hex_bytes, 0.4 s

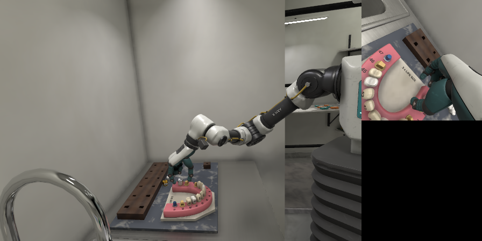R -32 381 766, 4 99 11, -100 5 -8, 26, tips 15 18 124, 15 75 125, 6 43 74, -10 40 66, -21 39 60. Base. Camera 486, -2 19 98, 100 9 0

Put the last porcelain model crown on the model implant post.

60887383D86A84EBA9BA0800800800800800800800800800800800800800800800800800800
